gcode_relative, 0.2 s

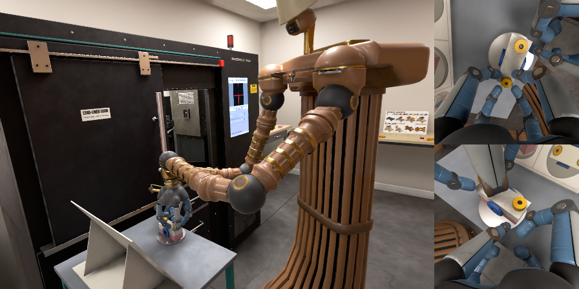R 668 -111 887, 22 68 -70, 52 -69 -50, 14, tips 0 0 179, 35 0 132, 0 34 132, -34 0 132. L 654 -14 944, 0 0 -100, 15 -99 0, 38, tips 0 29 179, 29 0 179, 0 -29 179, -29 0 179. Base. Camera 665 937 1492, -22 -95 -22, -97 23 -5

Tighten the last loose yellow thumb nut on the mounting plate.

T1 G91 G1 X0.0 Y0.0 Z0.0 A0.0 B0.0 C0.0 S16.1
T1 M100 (thumb) 0.0 -1.6 1.0
T2 G91 G1 X0.1 Y0.4 Z-0.3 A0.0 B-0.1 C-0.1 S27.5
T2 M100 (thumb) 0.0 -4.6 0.4
T2 M100 (index) -5.4 0.0 0.6
T2 M100 (middle) 0.0 5.9 0.0
T2 M100 (ring) 5.5 -0.2 0.1
